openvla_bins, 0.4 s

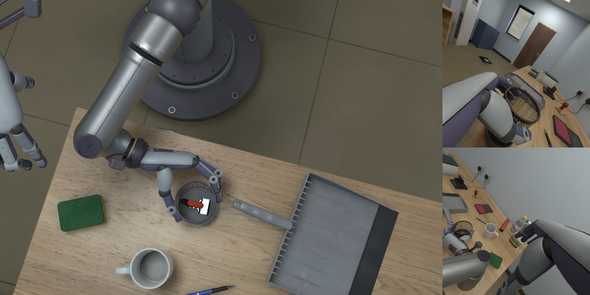R -290 -39 740, 0 20 98, 13 97 -20, 106, tips 16 -12 136, 28 115 137, 6 116 138, -18 116 134. L -47 116 1000, 42 88 21, -89 45 -9, 74, tips 16 -5 137, 26 -94 138, 6 -96 138, -16 -95 134. Camera 1093, 0 -20 -98

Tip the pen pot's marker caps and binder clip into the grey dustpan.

128 128 128 128 128 128 255 128 128 128 128 128 128 128 128 128 128 128 128 127 122 101 128 128 128 141 128 128 128 128 128 128 128 128 128 128 128 128
